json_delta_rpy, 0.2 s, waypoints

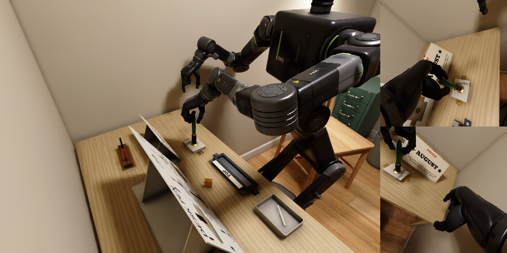R 370 -306 172, 0 0 -100, 95 30 0, 42, tips 15 8 124, 15 85 126, 6 44 74, -10 40 66, -22 39 60. L 418 -52 145, -1 0 -100, -86 52 0, 18, tips 15 -30 124, 24 -64 125, 6 -63 125, -9 -40 66, -21 -39 60. Base. Camera 596 679 633, -18 -80 -57, -97 23 -3

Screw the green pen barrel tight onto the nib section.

{"right": {"position": {"x": 0.2, "y": -0.5, "z": -0.3}, "grip": 0.44, "thumb": {"thumb_x": 0.1, "thumb_y": -0.2, "thumb_z": 0.0}, "index": {"index_x": 0.1, "index_y": 0.4, "index_z": -0.1}, "middle": {"middle_x": -0.2, "middle_y": -0.4, "middle_z": -0.3}, "ring": {"ring_x": 0.0, "ring_y": -0.1, "ring_z": 0.0}, "little": {"little_x": 0.4, "little_y": 0.1, "little_z": -0.6}}, "left": {"position": {"x": 0.5, "y": -1.2, "z": 0.1}, "rotation": {"roll": 0.1, "pitch": 0.0, "yaw": 31.0}, "thumb": {"thumb_x": 0.0, "thumb_y": -0.1, "thumb_z": 0.0}, "index": {"index_x": 0.0, "index_y": -0.1, "index_z": 0.0}, "middle": {"middle_x": 0.0, "middle_y": -0.1, "middle_z": 0.0}, "ring": {"ring_x": 0.0, "ring_y": -0.1, "ring_z": 0.0}, "little": {"little_x": 0.7, "little_y": 0.2, "little_z": -0.5}}, "base": {"forward": 0.0, "left": 0.1, "turn_left": 0.0}}
